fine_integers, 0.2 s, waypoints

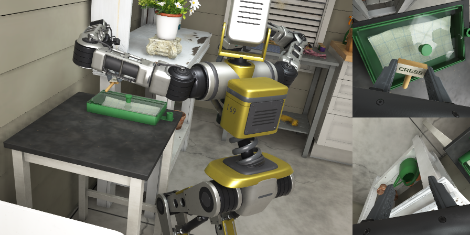R 333 -157 223, 29 9 -95, -29 96 0, 60. L 462 279 136, -15 -29 -94, -90 -35 25, 49. Base. Camera -827 746 609, 78 -47 -41, -47 -87 12
33268,-15710,22294,-4170,28109,621,6007,46232,27940,13621,23370,-15530,500,4884,0,0,0

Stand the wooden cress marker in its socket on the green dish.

33273,-15709,22294,-4167,28105,614,6006,43042,23742,15015,20414,-16299,2171,3885,-1,5,2
